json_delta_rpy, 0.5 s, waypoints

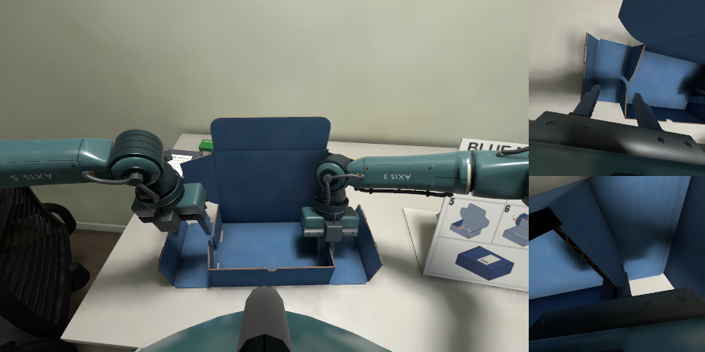R 376 -136 18, -38 -1 -93, 1 -100 0, 3. L 387 148 117, 12 -11 -99, -1 -99 11, 58. Base. Head 0 44. Camera 110 1 533, 72 0 -69, 0 -100 0

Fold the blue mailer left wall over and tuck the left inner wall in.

{"right": {"position": {"x": -2.6, "y": -2.1, "z": -8.0}, "rotation": {"roll": -0.1, "pitch": 1.5, "yaw": -0.4}, "grip": 0.04}, "left": {"position": {"x": -4.7, "y": 21.5, "z": 4.7}, "rotation": {"roll": -4.1, "pitch": 6.8, "yaw": -0.8}, "grip": 1.00}, "base": {"forward": 0.0, "left": -0.1, "turn_left": 0.0}}
